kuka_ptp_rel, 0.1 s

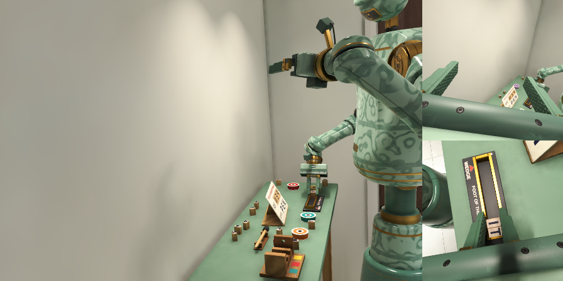R joints -13 47 -24 107 80 -62 -44, 269 -234 38, 13 51 -85, 97 -23 1, 23. L joints -2 55 42 112 -74 89 -82, 362 366 549, 48 -88 -7, -87 -45 -20, 110. Torso joints 485. Base. Camera 425 1292 553, 17 -97 -17, -98 -15 -9

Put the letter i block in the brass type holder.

R: GRIP(35.8)
